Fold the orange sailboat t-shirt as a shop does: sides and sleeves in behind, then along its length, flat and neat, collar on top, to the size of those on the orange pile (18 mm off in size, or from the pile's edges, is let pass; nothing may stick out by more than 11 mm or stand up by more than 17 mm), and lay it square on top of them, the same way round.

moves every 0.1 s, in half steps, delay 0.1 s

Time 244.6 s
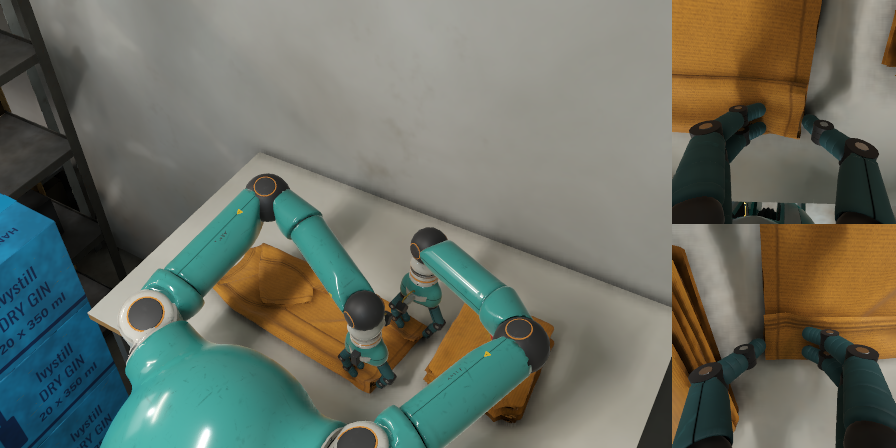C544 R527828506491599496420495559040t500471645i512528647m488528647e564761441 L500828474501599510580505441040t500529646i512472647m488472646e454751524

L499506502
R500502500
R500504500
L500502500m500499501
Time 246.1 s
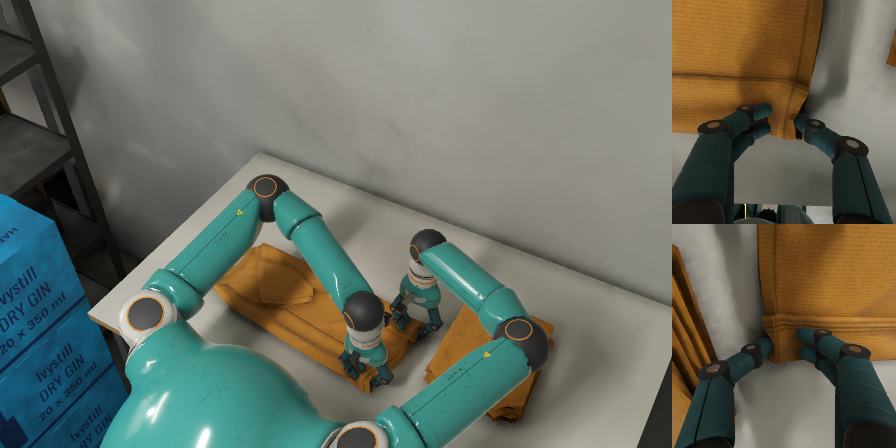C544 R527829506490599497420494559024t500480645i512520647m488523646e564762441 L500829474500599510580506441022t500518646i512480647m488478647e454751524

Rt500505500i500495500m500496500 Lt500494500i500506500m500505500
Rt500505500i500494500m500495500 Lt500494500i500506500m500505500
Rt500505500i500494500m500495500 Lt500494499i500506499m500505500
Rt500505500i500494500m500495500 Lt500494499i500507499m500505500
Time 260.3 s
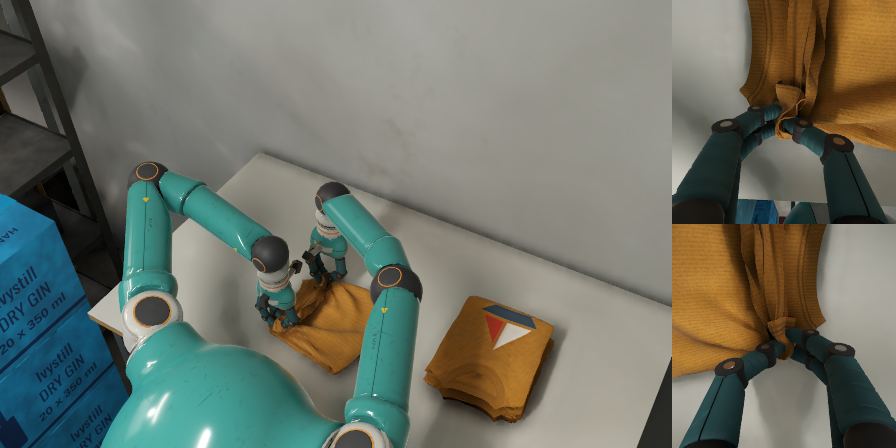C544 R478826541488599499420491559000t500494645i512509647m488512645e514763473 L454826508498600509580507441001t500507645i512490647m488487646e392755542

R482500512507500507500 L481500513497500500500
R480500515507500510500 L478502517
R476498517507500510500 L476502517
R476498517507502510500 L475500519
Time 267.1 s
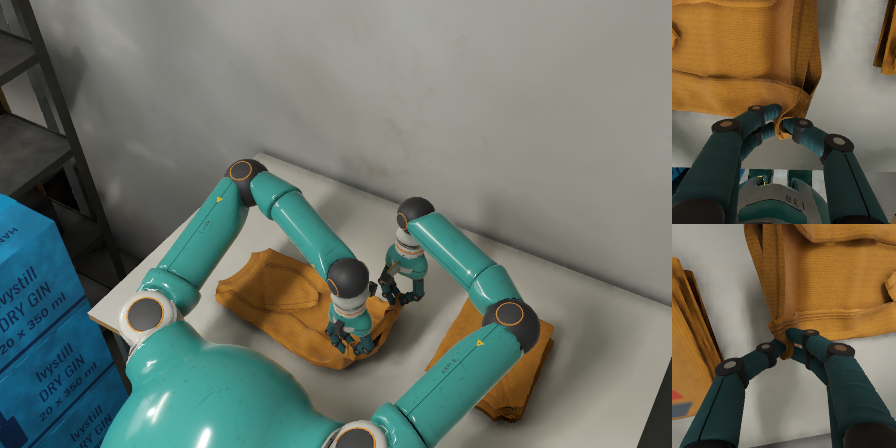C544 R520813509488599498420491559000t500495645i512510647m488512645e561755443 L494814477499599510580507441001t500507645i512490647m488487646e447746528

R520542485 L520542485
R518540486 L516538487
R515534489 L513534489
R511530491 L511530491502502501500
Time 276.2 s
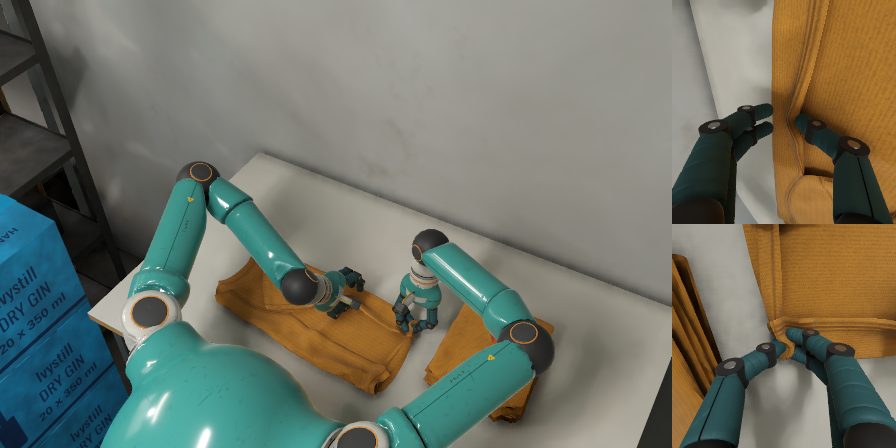C544 R526827504488599498420491559000t500495645i512510647m488512645e565761439 L492826525540574554456567440022t500520646i512481647m488481647e417756542

Lt500495500i500505500m500506500
Lt500495500i500505500m500506500
Lt500495500i500505500m500506500
Lt500495500i500505500m500506500
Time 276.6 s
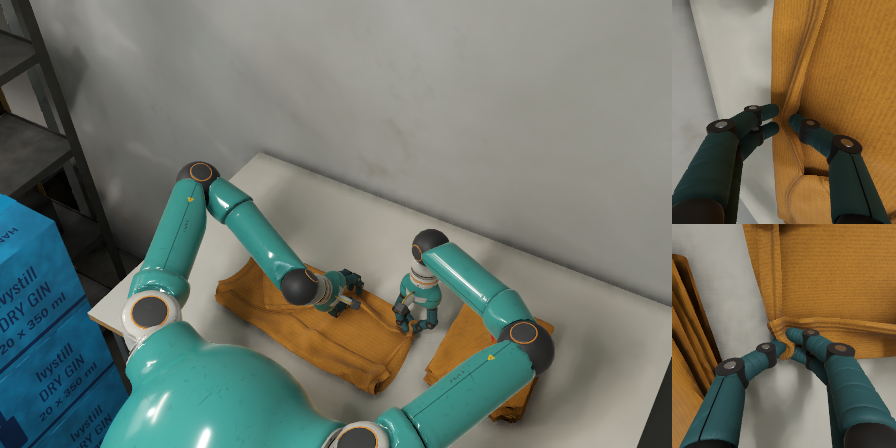C544 R526827505488599498420491559000t500495645i512510647m488512645e565761439 L492826525540574554456567440007t500513646i512488647m488489647e417756542

Lt500495500i500505500m500506500
Lt500495500i500505500m500506500
Lt500495500i500505500m500506500
Lt500494500i500506500m500505499
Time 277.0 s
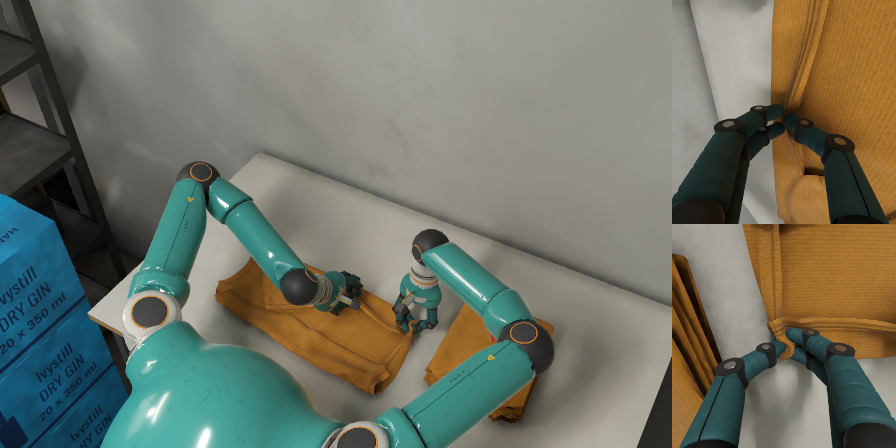C544 R526827505488599498420491559000t500495645i512510647m488512645e565761439 L492826525540574554456567440000t500508646i512494647m488495648e417756542

Lt500494499i500506499
Lt500491496i500506497m500509496
Lt500480489i500516492m500518491
Lt500470480i500523486m500526485
Lt500469478i500525485m500527484
Lt500470480i500524486
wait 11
L498500499
L498500496499500502500
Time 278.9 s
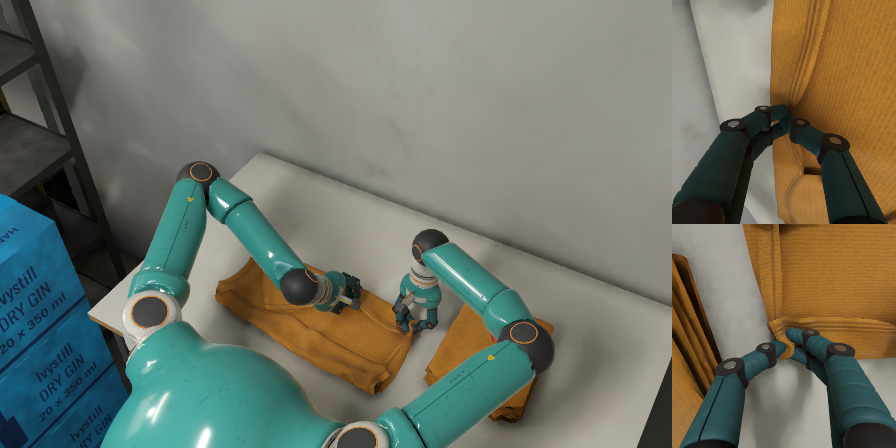C544 R526827505488599498420491559000t500495645i512510647m488512645e565761439 L492826525540574554456567440000t500504645i512497647m488498647e417756542

L495498494498500503500
L494498491496500502500
L494500491496500502500
L493500493495500504500
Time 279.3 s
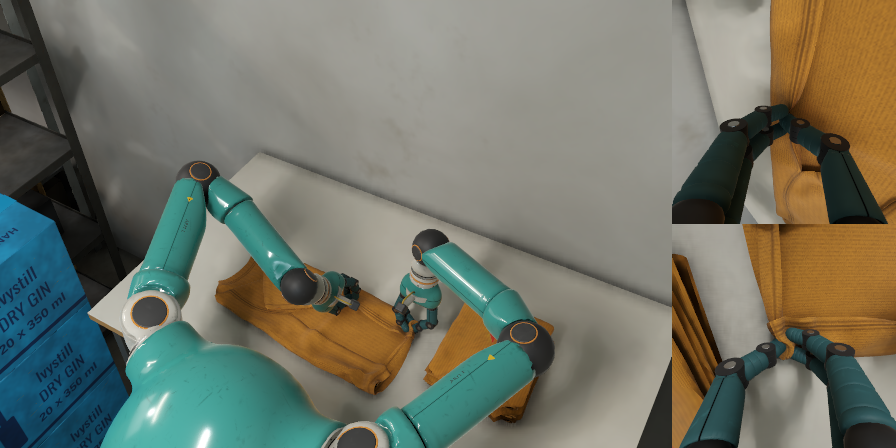C544 R526827504488599498420491559000t500495645i512510647m488512645e565761439 L491826524539576552455565439000t500504645i512497647m488498647e417755542

L491500491495500504500
L493498490495500504500
L494498491
L494500491496500502500
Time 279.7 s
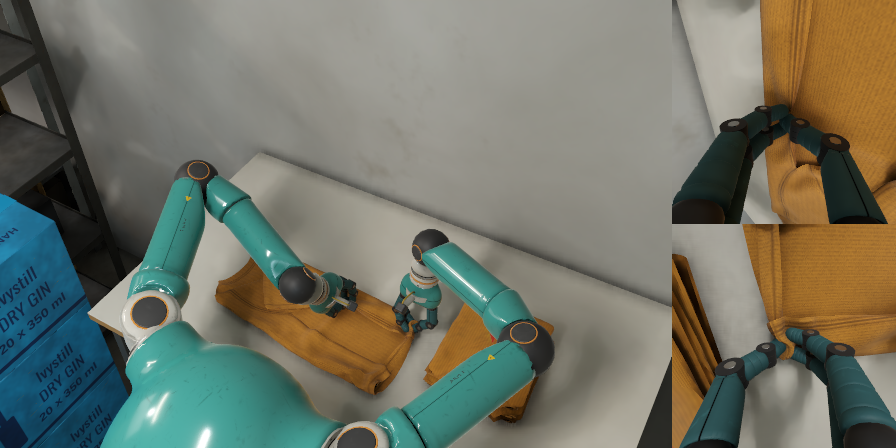C544 R526827505488599498420491559000t500495645i512510647m488512645e565761439 L489826522537579549453561436000t500504645i512496647m488498647e417754542

L495500494496500502500
L496500495498500503500
hold
hold
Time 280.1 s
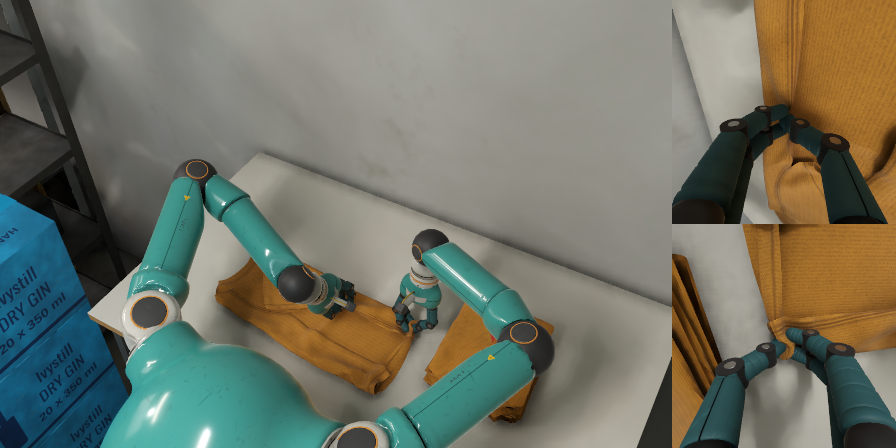C544 R526827505488599498420491559000t500495645i512510647m488512645e565761439 L488826521535580548452559435000t500504645i512496647m488498647e416754542

hold
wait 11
L498500499499500502500
L497500498496500502500
L496500495496500502500
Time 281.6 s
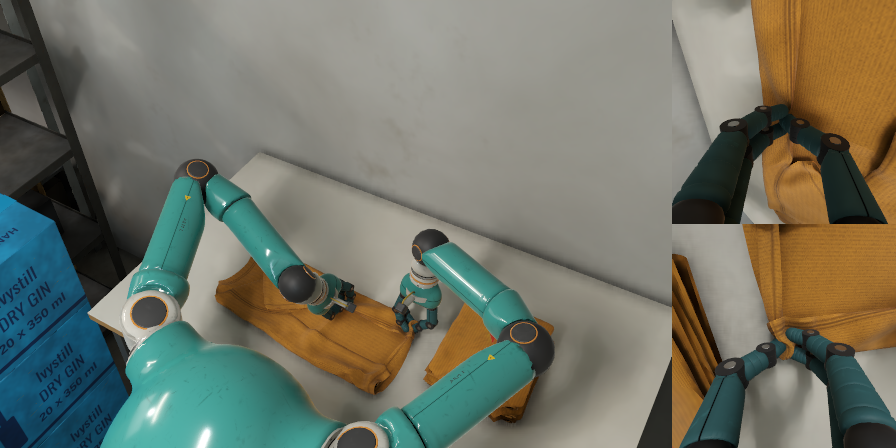C544 R526827505488599498420491559000t500495645i512510647m488512645e565761439 L488826520534581547452558435000t500504645i512496647m488498647e417754542

L495502494495502504500
L495502494495502504500
L495502494495500504500
L495502494494500505500
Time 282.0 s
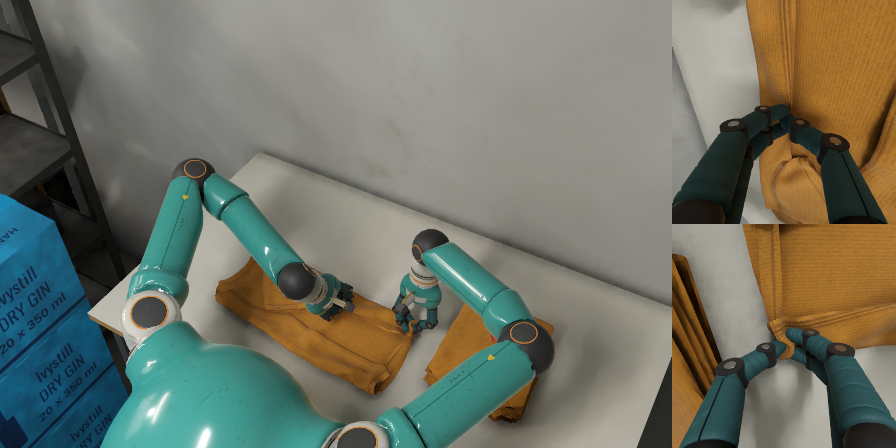C544 R526827505488599498420491559000t500495645i512510647m488512645e565761439 L487826519532584543450554433000t500504645i512496647m488498647e415753542

L495502494494500505500
L496502495495500504500
L498502496496500502500
hold
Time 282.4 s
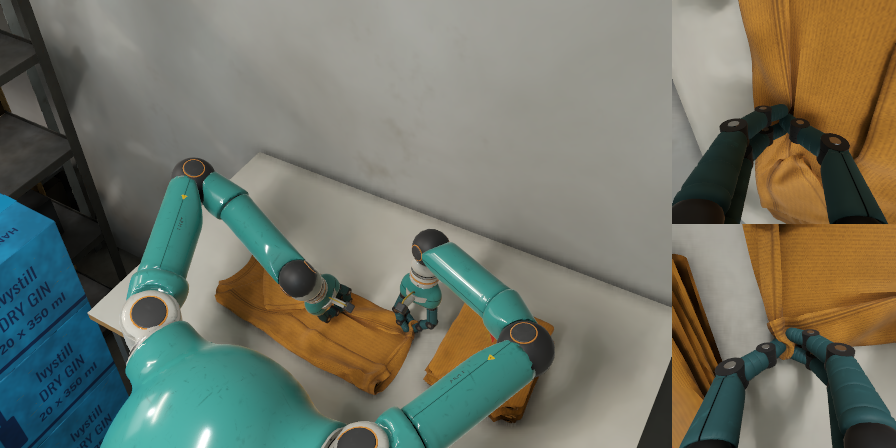C544 R526827505488599498420491559000t500495645i512510647m488512645e565761439 L486827518530586540448550431000t500503645i512496647m488498647e415753542

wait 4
Lt500473482i500523487m500524486
Lt500485490i500511493m500512492
L500500497497500500500t500505498i500494498m500493498
Lt500517500i500484500m500483499
L500498500498500503500t500519501i500483501m500481500
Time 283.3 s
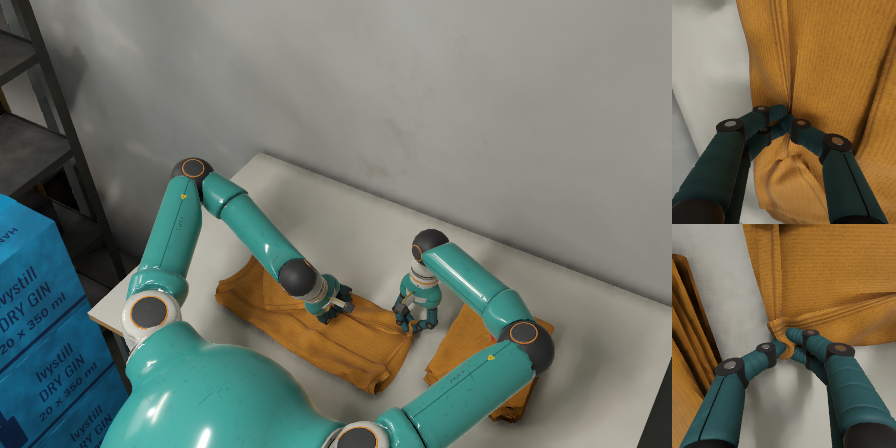C544 R526827505488599498420491559000t500495645i512510647m488512645e565761439 L486827517530587539448549430000t500506644i512493645m488494646e415753542

L498498499498500503500t500515502
Lt500505501i500495501m500494501
L498498499497500500500i500499500m500499500
L498498499496500502500t500499500i500501500m500501500
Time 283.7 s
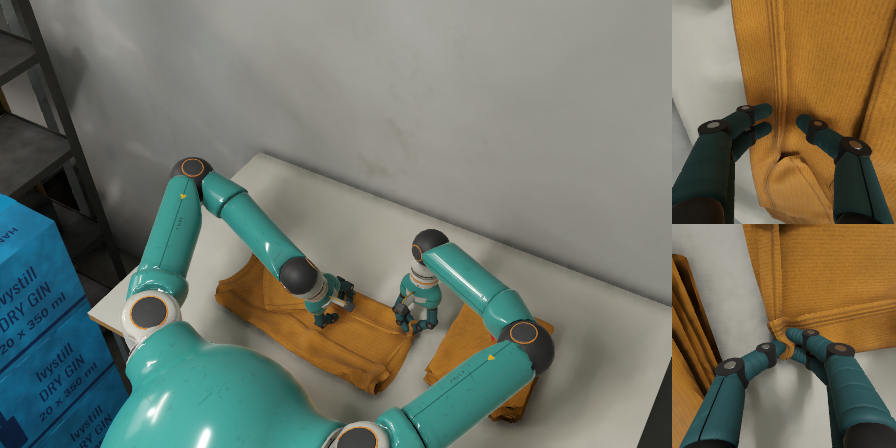C544 R526827504488599498420491559000t500495645i512510647m488512645e565761439 L485827517528588538447547429026t500522646i512479647m488479647e415753542

L498498496498500503500
L498494496493500507500
L497492498486500510500
L497490498483500510500
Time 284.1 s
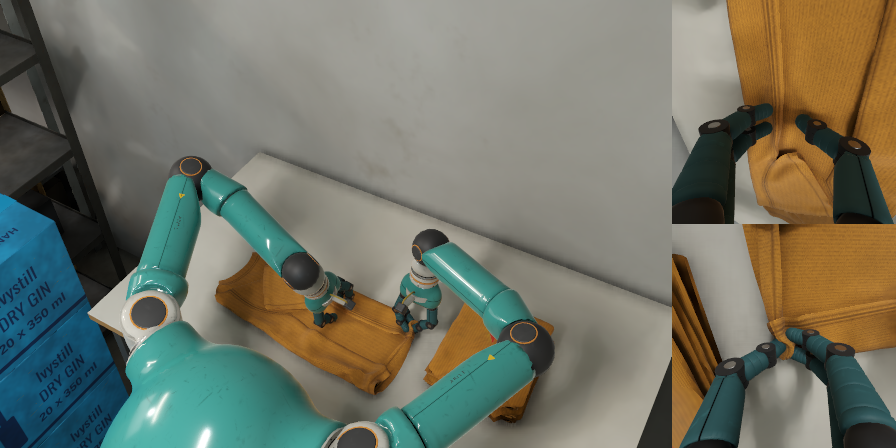C544 R526827504488599498420491559000t500495645i512510647m488512645e565761439 L485826516525591533445541427025t500521646i512480647m488480646e414752542

L497488498485500511500
L495486497484500513500
L495486497484500513500
L495490497482500514500
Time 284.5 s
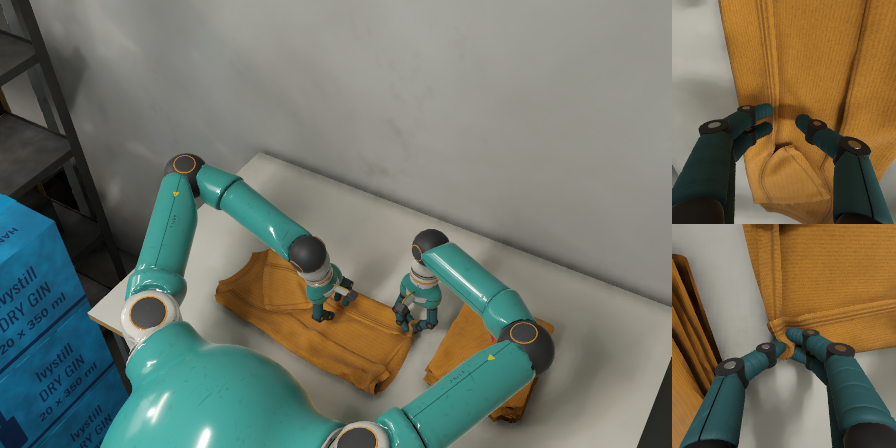C544 R526827504488599498420491559000t500495645i512510647m488512645e565761439 L484823515516596522442527423024t500521646i512480647m488480646e412750541

L496492499480500515500
L496492499478500517500e504494498
L496490499477498518500
L496490499475500519500
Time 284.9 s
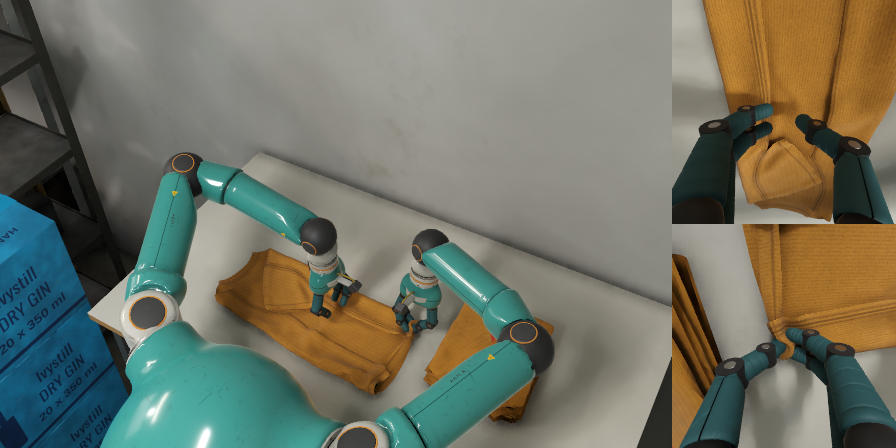C544 R526827505488599498420491559000t500495645i512510647m488512645e565761439 L482821514503600504441505420024t500521646i512480647m488480646e413749541

L496494499475500519500
L496496499475500519500
L497498498475500519500
L497500498476500517500
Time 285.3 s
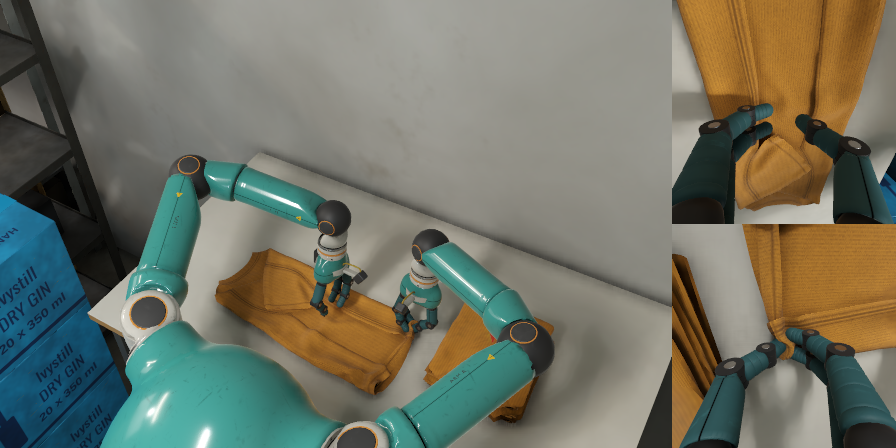C544 R526827504488599498420491559000t500495645i512510647m488512645e565761439 L481819513489598485441481421024t500521646i512480647m488480646e415752541

L496502499475500519500
L496504499475500519500
L496504499475500519500
L494506498476500520500
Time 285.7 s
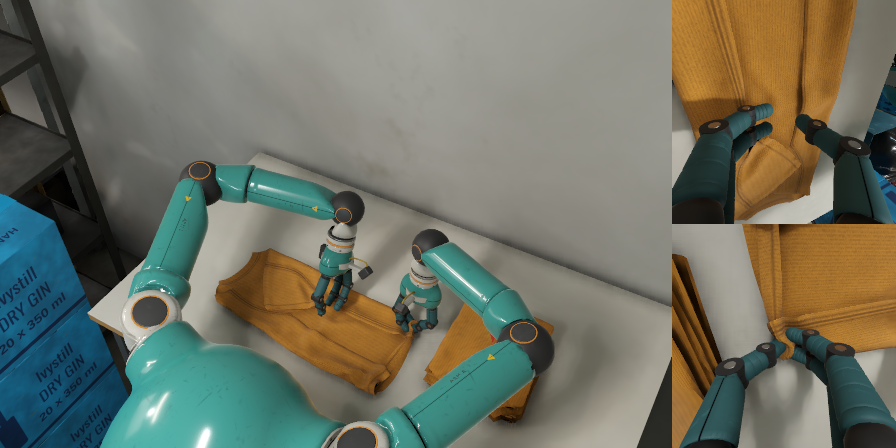C544 R526827505488599498420491559000t500495645i512510647m488512645e565761439 L480820513476591466446458427024t500521646i512480647m488480646e420757542

L495508497476500520500e527518497
L495508497480500515500
L497504498486500510500
L498502499494500505500
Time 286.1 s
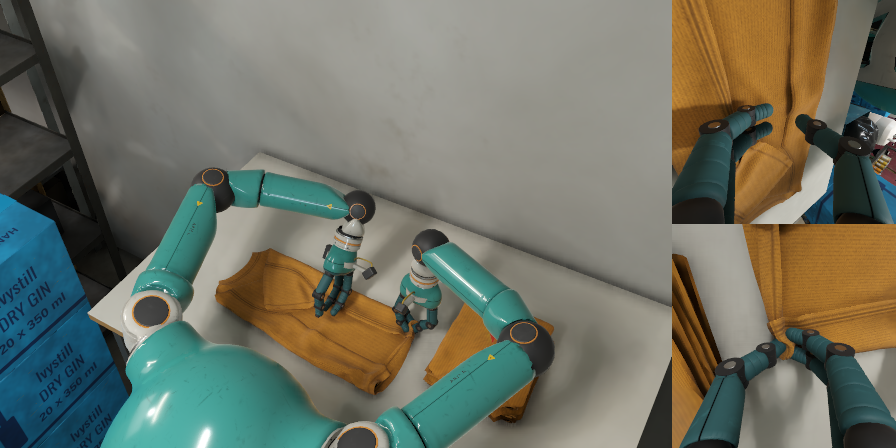C544 R526827505488599498420491559000t500495645i512510647m488512645e565761439 L479821512466581453451442435024t500521646i512480647m488480646e424760541

L500502500
hold
hold
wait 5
L500504497499500502500
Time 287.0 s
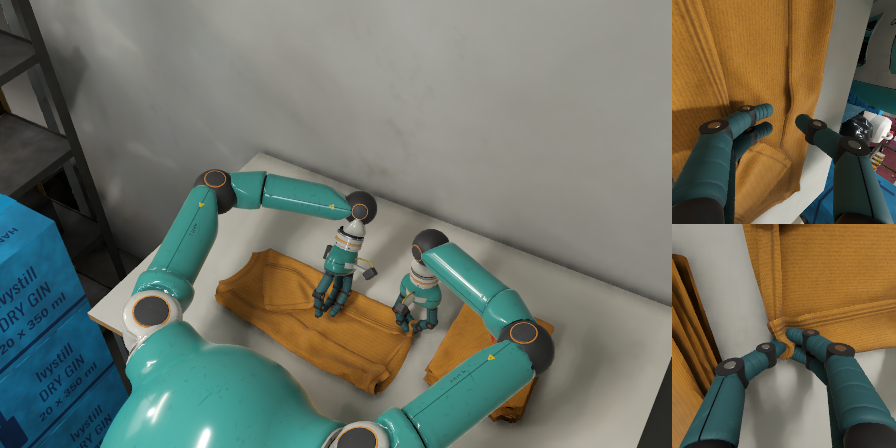C544 R526827505488599498420491559000t500495645i512510647m488512645e565761439 L479821512465581453452441435024t500521646i512480647m488480646e425761541

L499508494496500502500
L497512490495500504500
L495514487495500504500
L495514487494500505500
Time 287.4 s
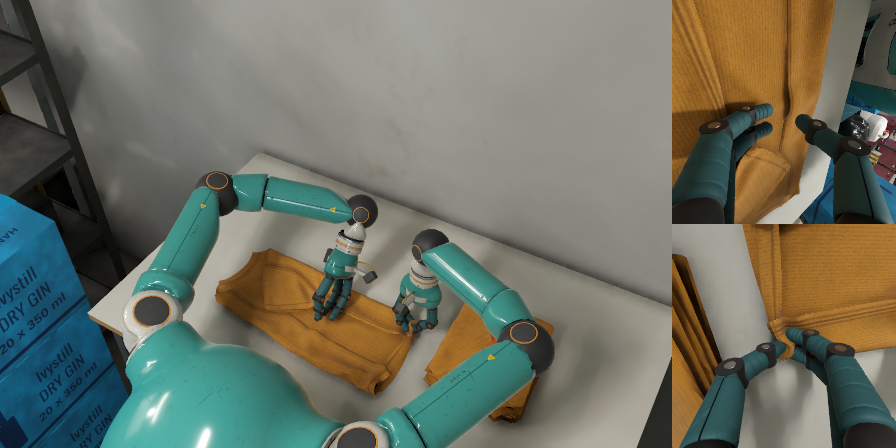C544 R526827505488599498420491559000t500495645i512510647m488512645e565761439 L478823510463579451453439437024t500521646i512480647m488480646e426762541

L495512487494500505500
L493510485494500505500
L493508485495500504500
L490504486
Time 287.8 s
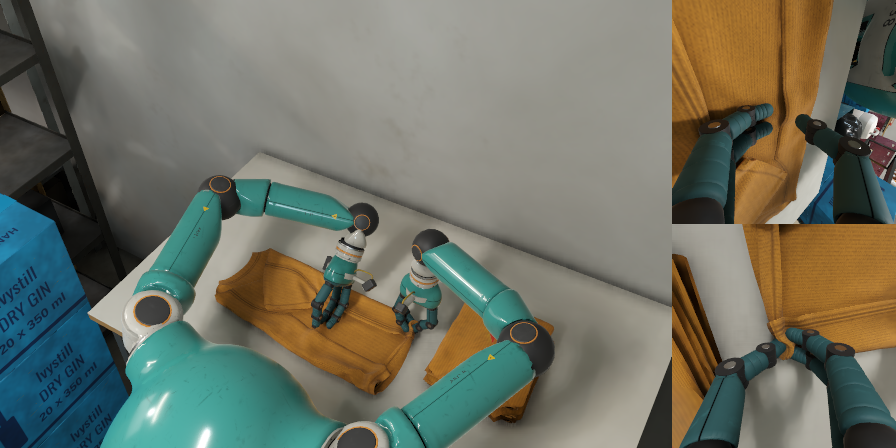C544 R526827505488599498420491559000t500495645i512510647m488512645e565761439 L477825507460575447455434440024t500521646i512480647m488480646e426765541

L490502486
L489500487
L489500487
L493500490
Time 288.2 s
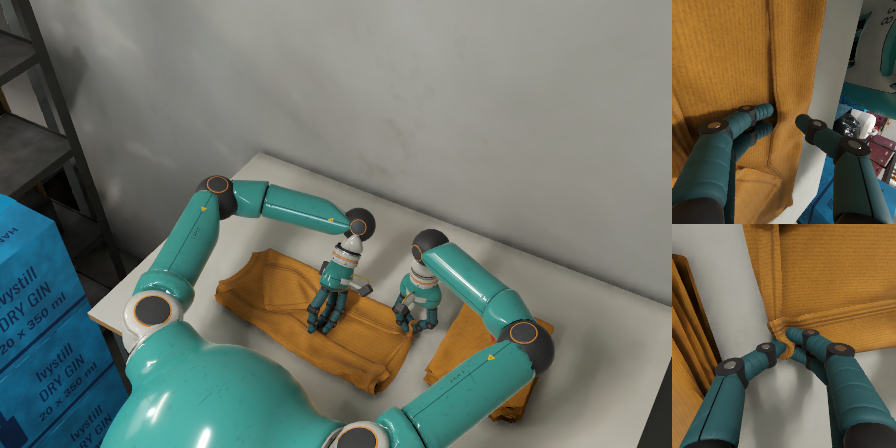C544 R526827505488599498420491559000t500495645i512510647m488512645e565761439 L474826504460575447456434440024t500521646i512480647m488480646e424765542

L496502492
hold
L498500499
hold
hold
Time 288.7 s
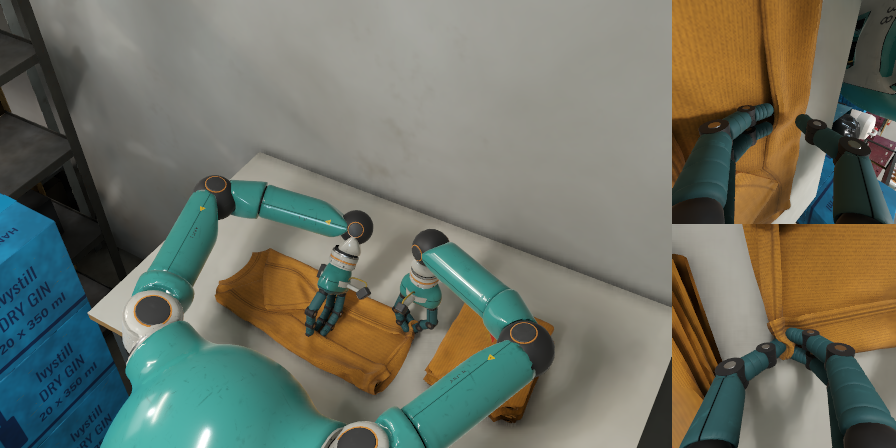C544 R526827505488599498420491559000t500495645i512510647m488512645e565761439 L473826503460575447456434440024t500521646i512480647m488480646e424765542

hold
Lt500499500i500501500
Lt500495500i500505500m500504500
L502502501i500505500
Lt500495500i500505500m500504500
L502504501t500495500i500505500m500505500
Lt500495500i500505500
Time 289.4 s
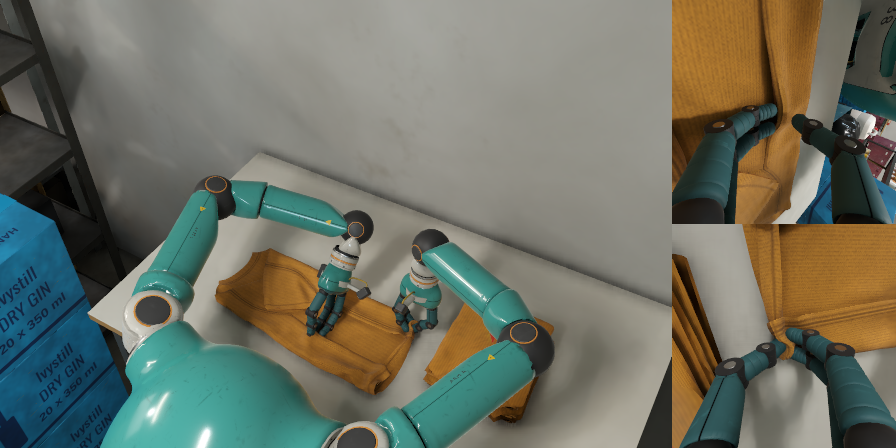C544 R526827505488599498420491559000t500495645i512510647m488512645e565761439 L474826503460575447456434440016t500517645i512485647m488483646e424766542

Lt500495500i500506500m500505500
L499502502t500495500i500506500m500505500
Lt500495500i500506500m500505500
L502502501497500500500t500495500i500506500m500505500
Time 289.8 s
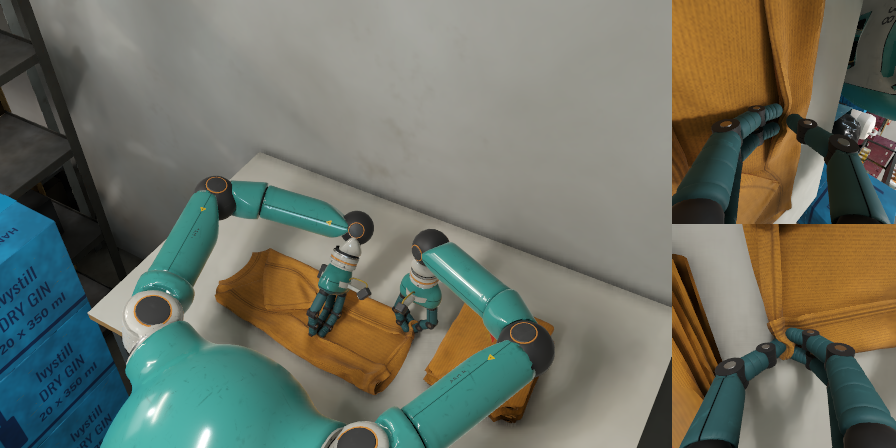C544 R526827504488599498420491559000t500495645i512510647m488512645e565761439 L474827503460575447456433440002t500510646i512492647m488489647e424766542

L502502501t500495500i500506500m500505500
L502504501500500500500t500495500i500506500m500505500
Lt500495500i500505499m500505500
Lm500505500
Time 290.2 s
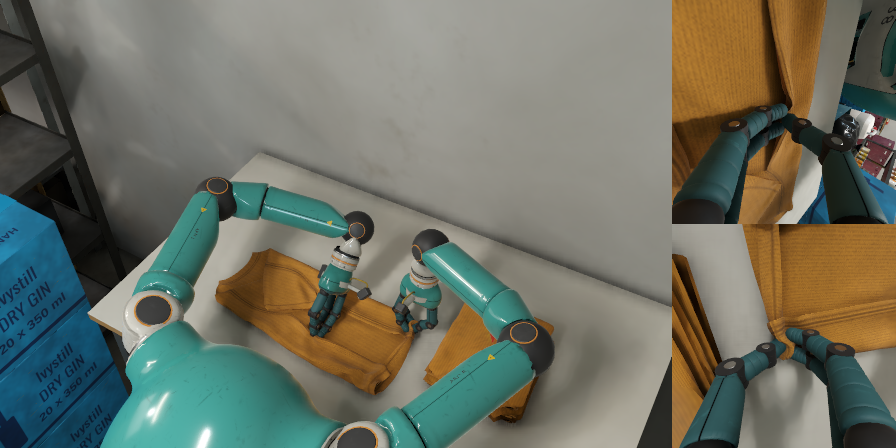C544 R526827505488599498420491559000t500495645i512510647m488512645e565761439 L474827503460574446456433441000t500506646i512496648m488494647e424766542

Lt500494497i500507497m500505498
Lt500482490i500515492m500514493
Lt500472482i500523487m500521488
Lt500471480i500525485m500523487
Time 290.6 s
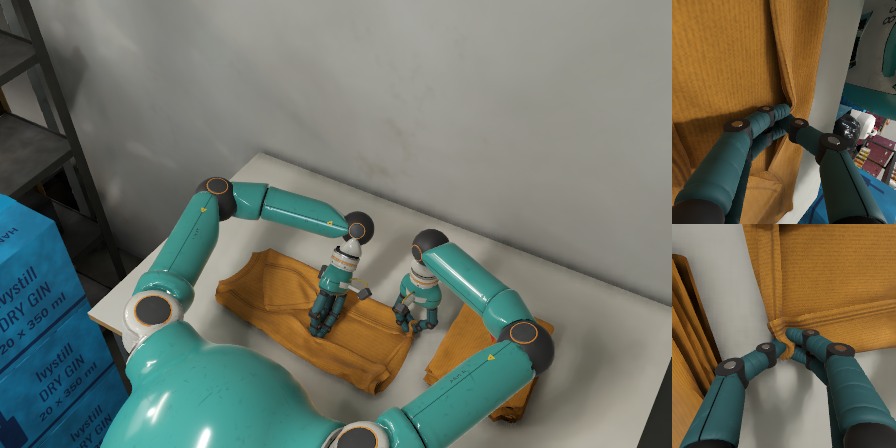C544 R526827505488599498420491559000t500495645i512510647m488512645e565761439 L474827503460574446456433440000t500501645i512499647m488498646e424767542

hold
Li500521487m500521487
Lt500477483m500519488
hold
Lt500477483
Lm500518489
hold
hold
hold
hold
hold
Li500519488
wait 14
L500498500504500498500t500479485i500517489m500517490
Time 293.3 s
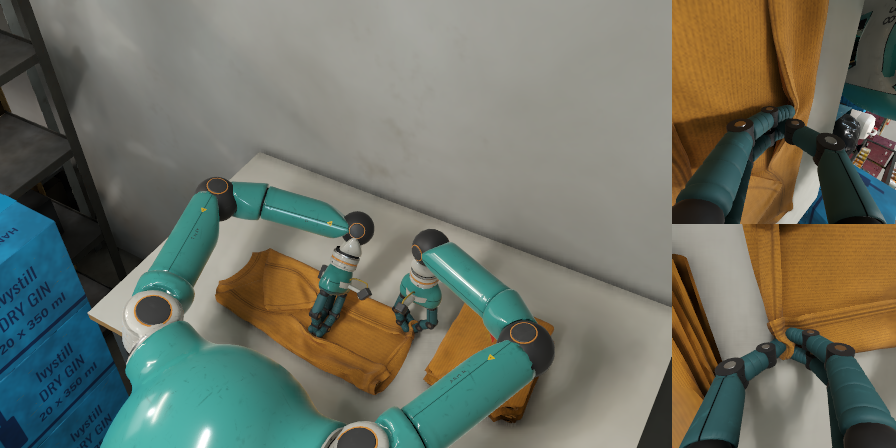C544 R526827505488599498420491559000t500495645i512510647m488512645e565761439 L474827503460574446456433440000t500497643i512503645m488501645e424766542

L500494497509500494500t500493493i500504495m500504496
L498492496513500489500t500515501i500485500m500485501
L498494496513500489500t500527503i500479502m500476502e484474501
L498494496514500490500t500526504
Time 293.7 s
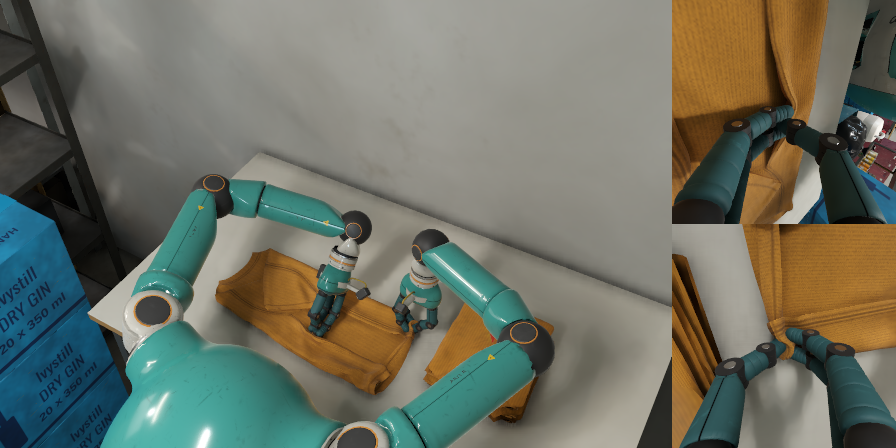C544 R526827504488599498420491559000t500495645i512510647m488512645e565761439 L474826503464580452452440436000t500500641i512500643m488496644e422763542

L499494494515500489500t500521504i500479504m500484502
L497496493515500489500i500487501
L496496495514500488500t500503500
L497498493514500488500
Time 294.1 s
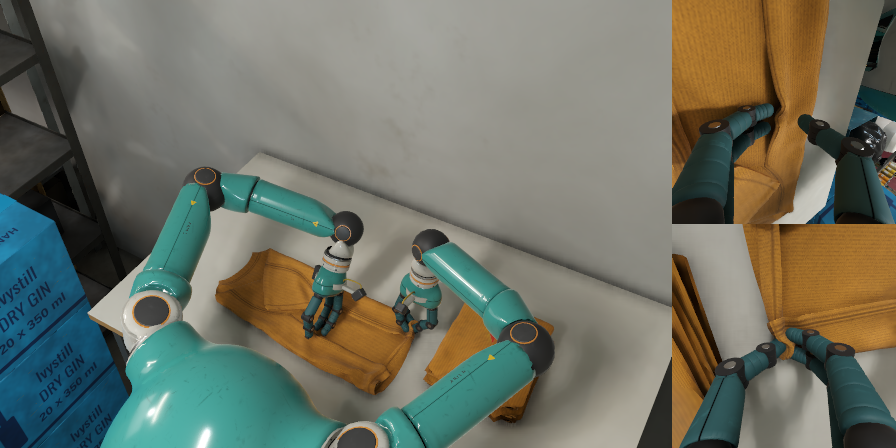C544 R526827504488599498420491559000t500495645i512510647m488512645e565761439 L473826502470587460448450430030t500525646i512479647m488477647e419759542

L499498494515500489500m500499500
L499500494515500489500
L496500495515500489500
L495502494518500488500
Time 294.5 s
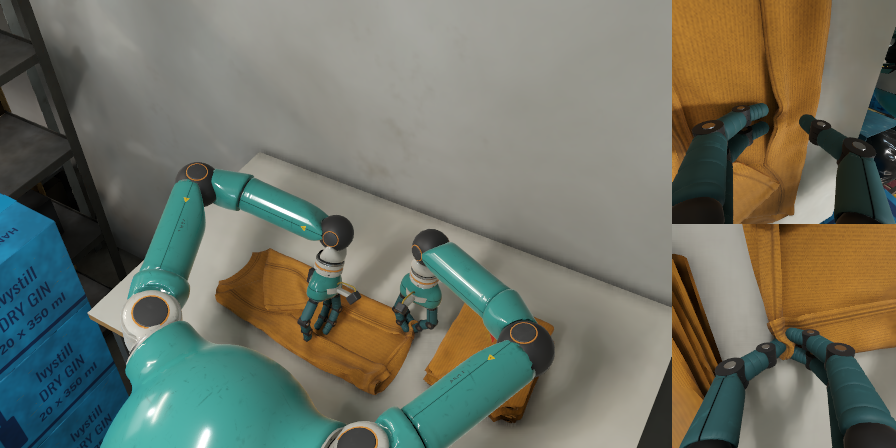C544 R526827504488599498420491559000t500495645i512510647m488512645e565761439 L473825501478593470444463426034t500526645i512475647m488475647e416756542

L496504492518500488500
L496506492516500487500
L497506493516500487500e491486499
L497506493515500489500
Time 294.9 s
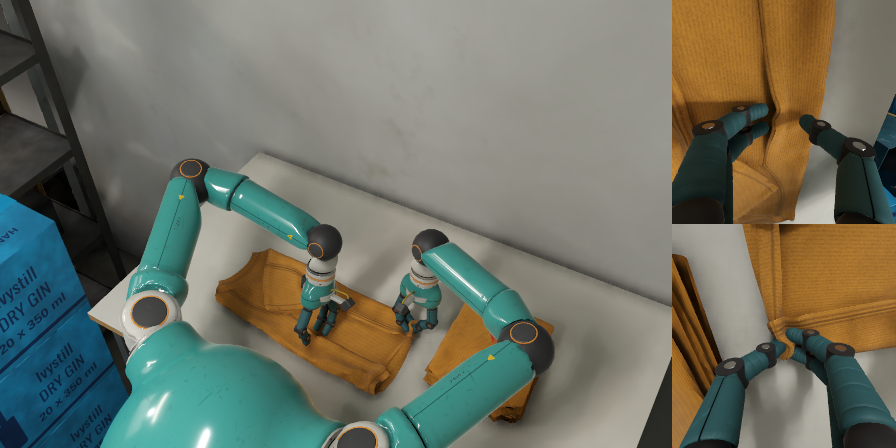C544 R526827504488599498420491559000t500495645i512510647m488512645e565761439 L472826500487598482442478422034t500526645i512475647m488475647e414754542

L497506493511500491500
L498504496506500495500
hold
hold
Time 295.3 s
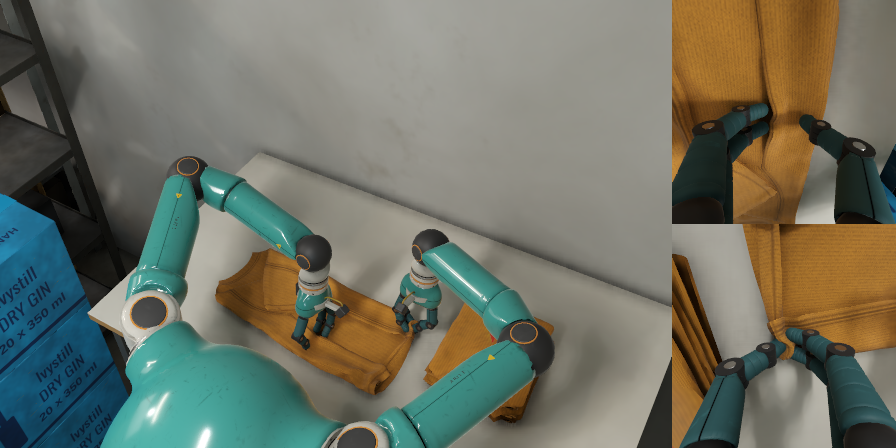C544 R526827504488599498420491559000t500495645i512510647m488512645e565761439 L472828499494599491441489420034t500526645i512475647m488475647e413752542

L500502503t500496500i500504500m500505500
L502502504t500495500i500505500
L504502505t500495500i500505500m500505500
L504500505t500495500i500505500m500505500
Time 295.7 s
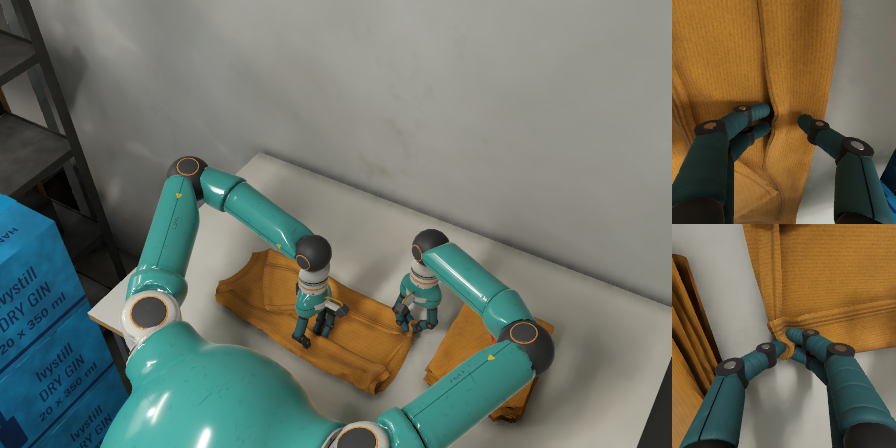C544 R526827504488599498420491559000t500495645i512510647m488512645e565761439 L472828499494599491441489420028t500523645i512477647m488478647e413752542

L504500505t500495500i500505500m500505500
L504500505t500495500i500505500m500505500
L502502504t500495500i500505500m500505500
L502502504t500495500i500505500m500505500
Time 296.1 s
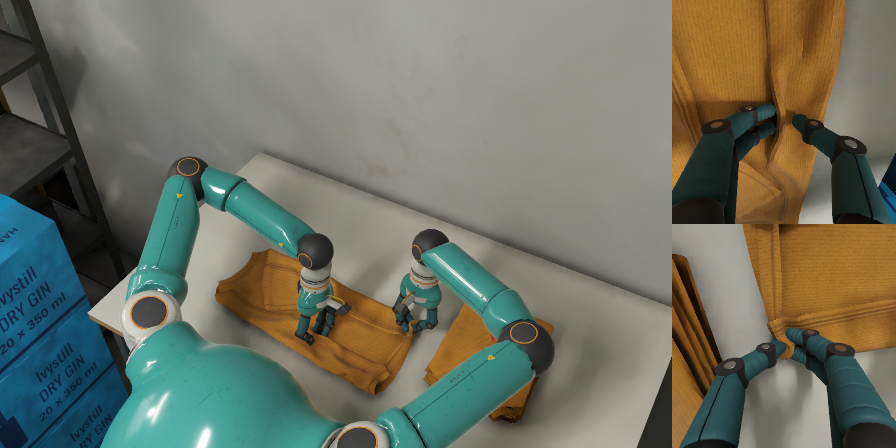C544 R526827504488599498420491559000t500495645i512510647m488512645e565761439 L473828500494599491441489420017t500517645i512483647m488484647e413752542

L504502505t500495500i500505500m500505500
L504500505t500495500i500505500m500506500
L504500505t500495500i500505500m500506500
L504500505503498500500t500495500i500505500m500506500
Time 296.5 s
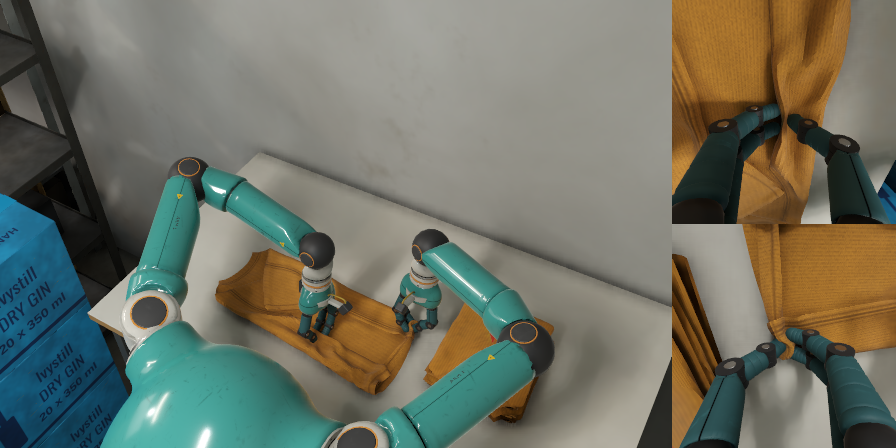C544 R526827505488599498420491559000t500495645i512510647m488512645e565761439 L474828501493599491441489420004t500511646i512489647m488490647e413753542

L505502503t500495500i500505500m500506500
L505502503500500500500t500495500i500506500m500506500
L502500504t500494500i500506500m500507499
Lt500498499i500507499
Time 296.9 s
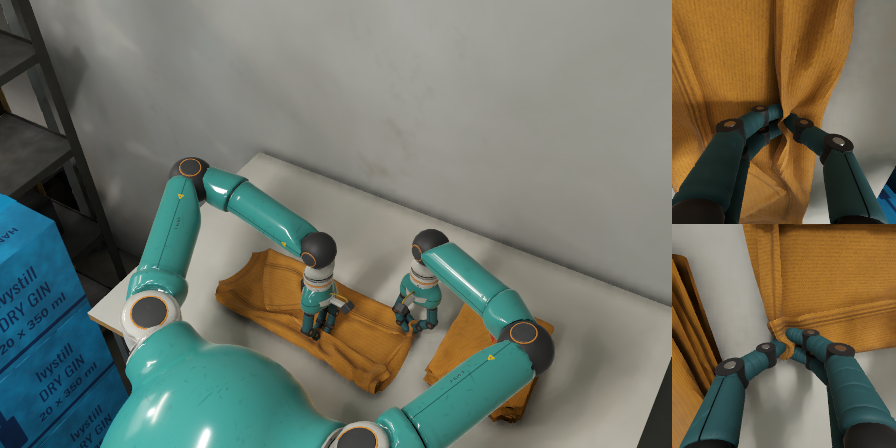C544 R526827504488599498420491559000t500495645i512510647m488512645e565761439 L475828502494599492441489420000t500508647i512494648m488494648e414753542

Lt500485493i500511495m500513494
Lt500473484i500520489m500522488
Lt500466477i500525484m500528483
Lt500467478i500524485
Li500523486
Li500522487
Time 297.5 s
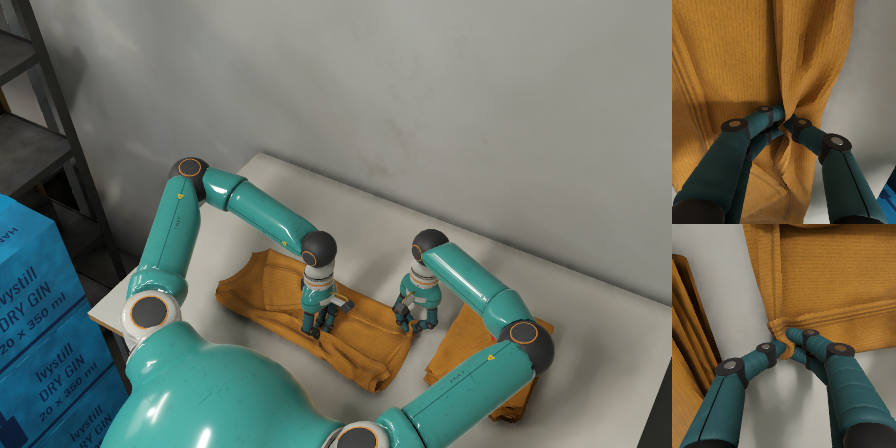C544 R526827505488599498420491559000t500495645i512510647m488512645e565761439 L475828502494599492441490420000t500506646i512499645m488495648e414753542

Lt500468479
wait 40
L502500501501500498500m500527484
L502500504504500498500t500478486i500514491m500518489
L502500504504500498500t500499496i500496498m500499496
L502500504504500498500t500516499i500482500m500484498
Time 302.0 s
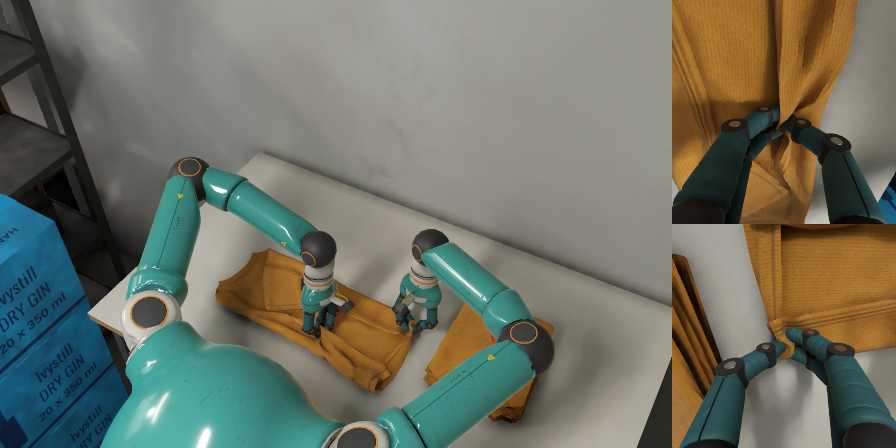C544 R526827504488599498420491559000t500495645i512510647m488512645e565761439 L475828503495600494441492420000t500506645i512497645m488494647e414753542

L504498505502500497500t500520500i500479501m500482499
L504498505503500495500t500518501i500482501m500483500
L505500503505500496500t500508501i500492501m500492501
L503500502504500498500t500501501e505490496
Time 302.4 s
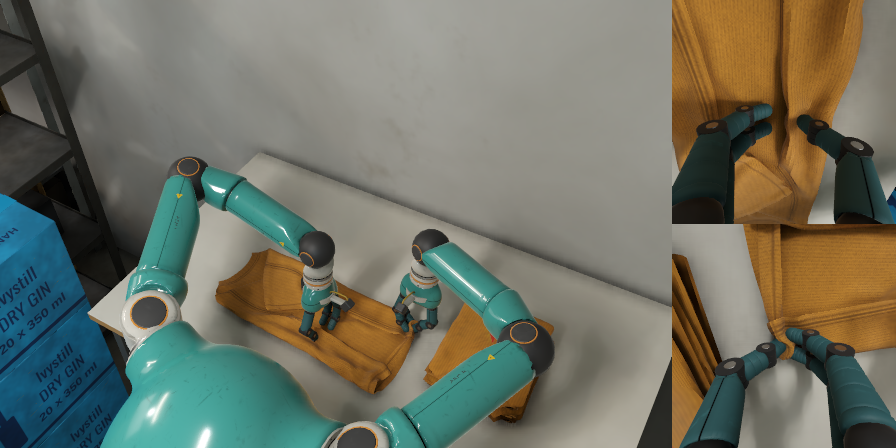C544 R526827505488599498420491559000t500495645i512510647m488512645e565761439 L476828504497600496441495419030t500524645i512477646m488478646e413752542

L502498504504500498500
L504498505504500498500t500494498i500505499m500504499
L504498505504500498500t500490497i500508498m500508498
L502500504504502498500t500493498i500506499m500506499
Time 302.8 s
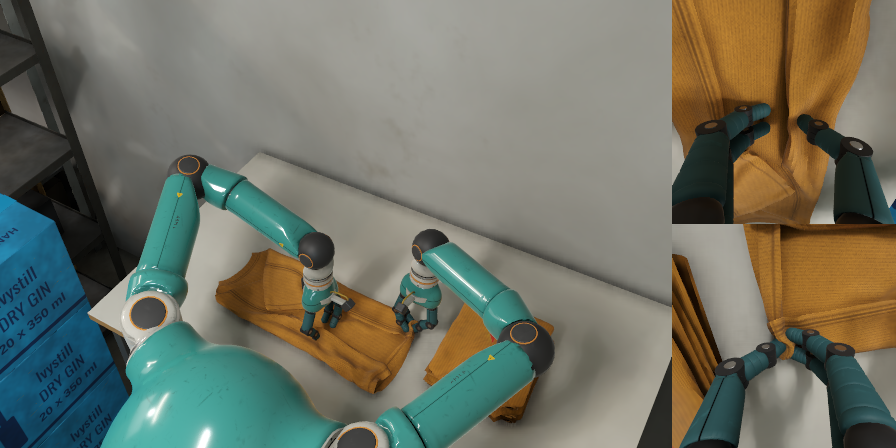C544 R526827504488599498420491559000t500495645i512510647m488512645e565761439 L477828505499600499441499419023t500520644i512480646m488480646e414751541

L500500503t500504502i500497501m500497501
Lt500507502
hold
Lm500498500
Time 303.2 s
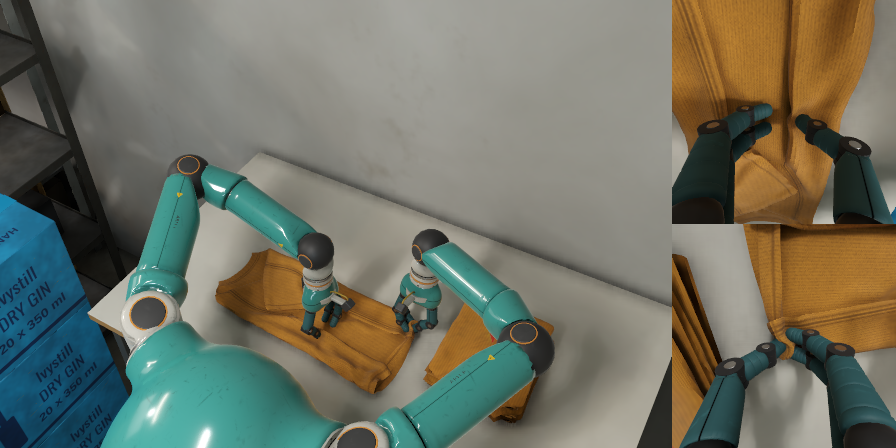C544 R526827505488599498420491559000t500495645i512510647m488512645e565761439 L477828505500600500440500420027t500522645i512479647m488478646e414751541

hold
hold
L500502503502498497500
L499502504505498493500
L499502504506500495500
